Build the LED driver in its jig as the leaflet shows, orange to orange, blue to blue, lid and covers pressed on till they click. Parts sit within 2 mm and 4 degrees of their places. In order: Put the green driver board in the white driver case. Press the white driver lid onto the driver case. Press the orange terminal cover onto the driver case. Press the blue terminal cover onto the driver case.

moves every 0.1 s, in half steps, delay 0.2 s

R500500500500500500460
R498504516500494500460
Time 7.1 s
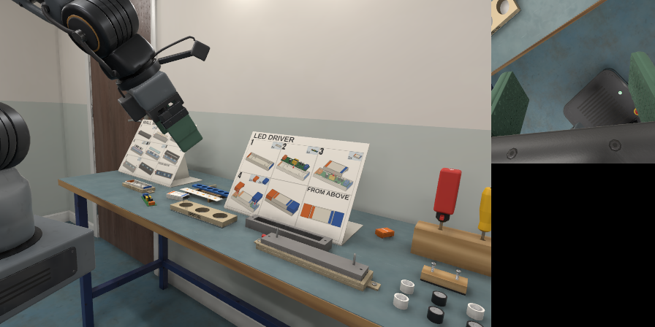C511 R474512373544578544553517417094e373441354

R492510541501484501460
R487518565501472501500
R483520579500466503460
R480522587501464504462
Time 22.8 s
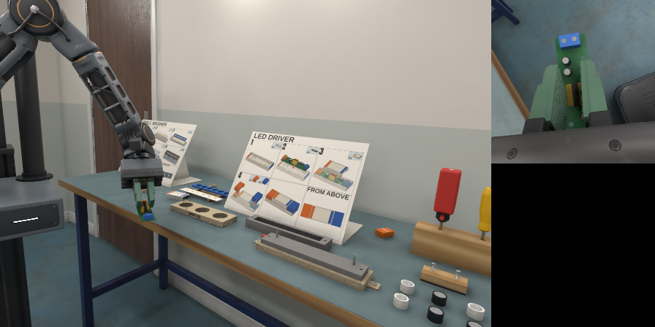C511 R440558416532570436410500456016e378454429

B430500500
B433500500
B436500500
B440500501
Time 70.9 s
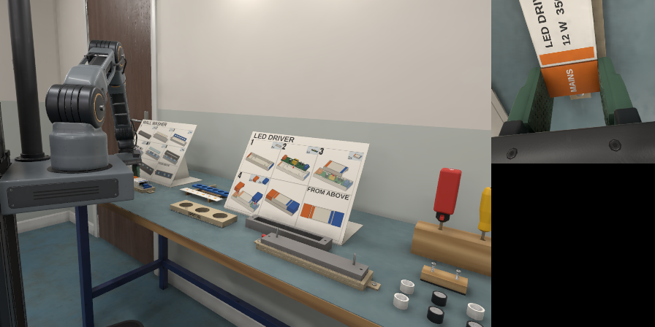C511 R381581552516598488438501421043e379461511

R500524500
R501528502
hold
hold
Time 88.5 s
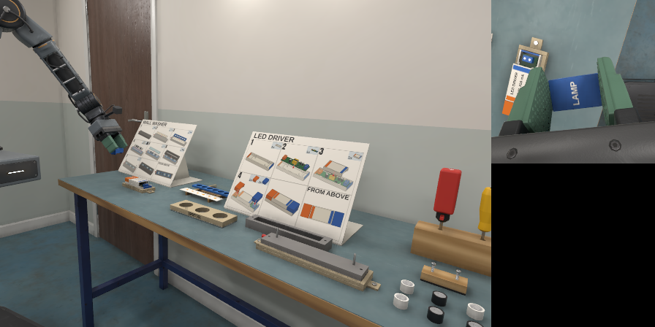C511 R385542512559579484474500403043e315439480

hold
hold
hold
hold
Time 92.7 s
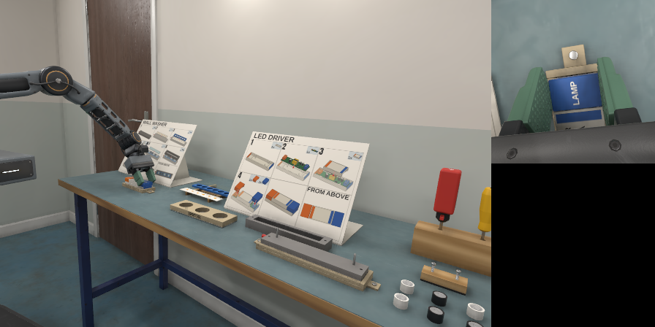C511 R405579532549579462438500421043e336485505

R500516500
R500508500
R500500500
R500496500
R500494500
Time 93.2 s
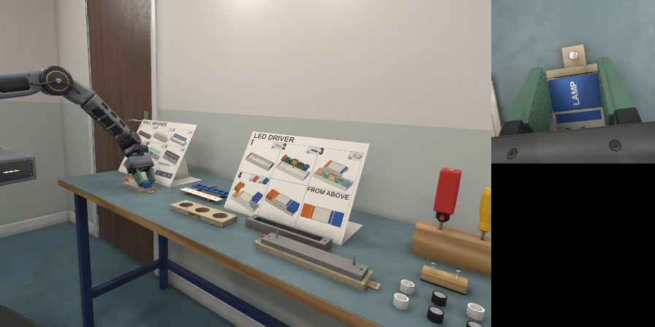C511 R405579532548579462438500421043e336484505

hold
hold
hold
R500502502
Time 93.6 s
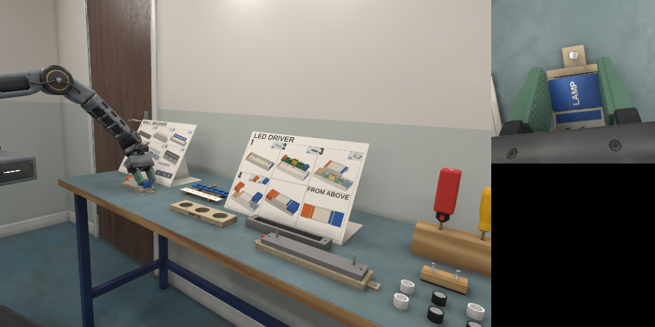C511 R405578532548579462438499421043e336484505

R500506502500500500514
hold
hold
hold
hold
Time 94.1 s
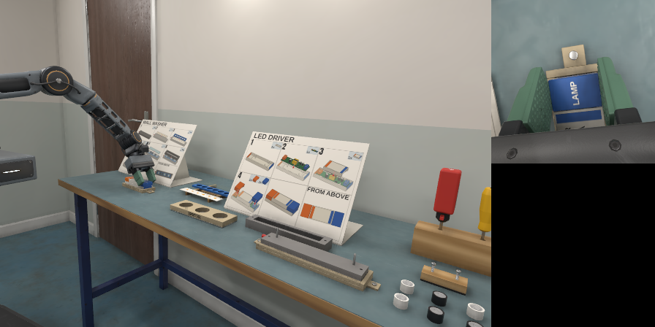C511 R405579532548579461438499421052e336485505

hold
R500498498500500500503
R500486498
R498468500500500500509
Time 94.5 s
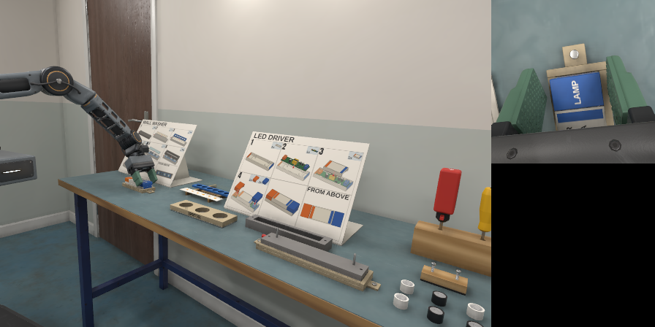C511 R405579532548579462438499421060e336485505

R494444506
R485424511500500500508
R473414521
R461416530500500500504
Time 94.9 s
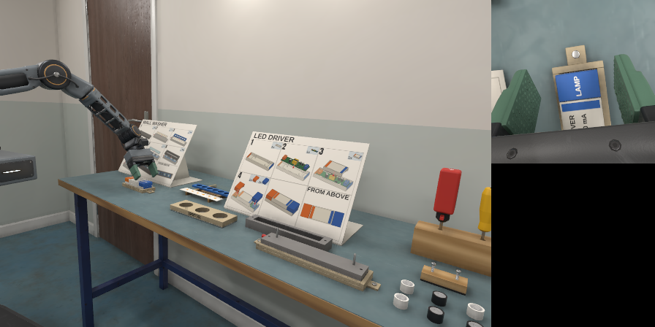C511 R404568533548579462438499421077e333476504

R456432534
R461452530
R477476517
hold
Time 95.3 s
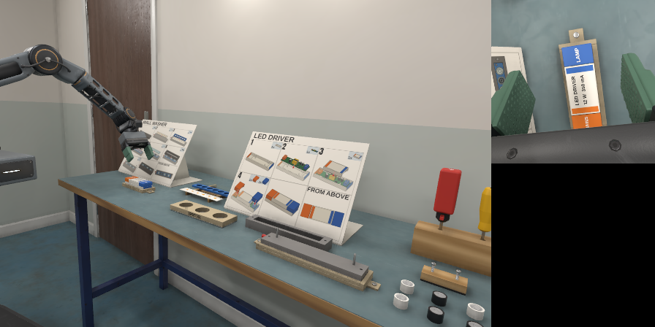C511 R396553540548579462438500421081e326467504

hold
hold
R500500500
hold
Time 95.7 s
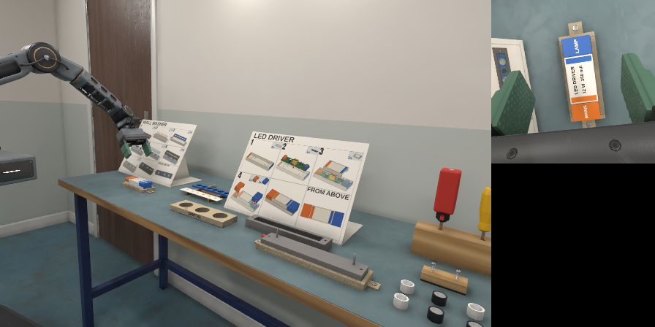C511 R395552541548579462438499421081e326467504

hold
hold
hold
hold
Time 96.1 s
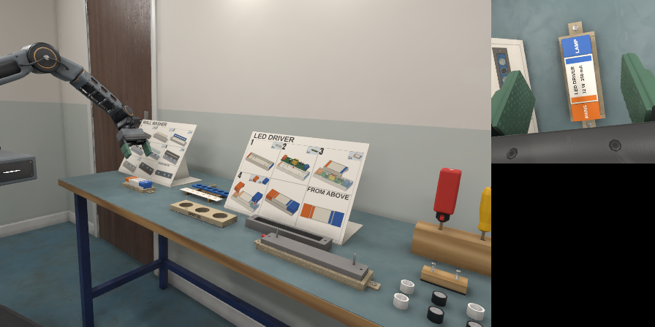C511 R395552541548579462438499421081e326467504

hold
hold
hold
hold
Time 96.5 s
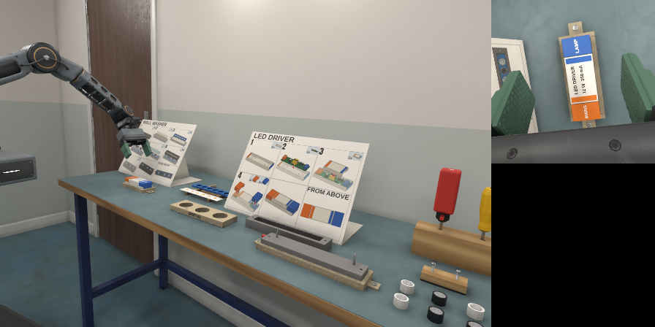C511 R395552541548579462438499421081e326467504

done
